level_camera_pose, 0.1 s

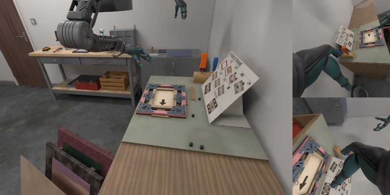R -15 318 953, 67 61 -42, 52 1 85, 96, tips 15 -12 123, 24 106 124, 7 106 125, -10 40 66. L 270 98 1414, 0 100 0, -40 0 92, 96, tips 15 13 123, 24 -104 125, 7 -107 125, -10 -40 66. Base. Camera 1392, -2 52 86, 100 5 0
R496579488567561458552501585096t500500500i500500500m500500500r500500500 L567524603500600500460500592096t500500500i500500500m500500500r500500500 B500500500

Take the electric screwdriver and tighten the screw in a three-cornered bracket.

Ri500500501 Li500498499 B500501500
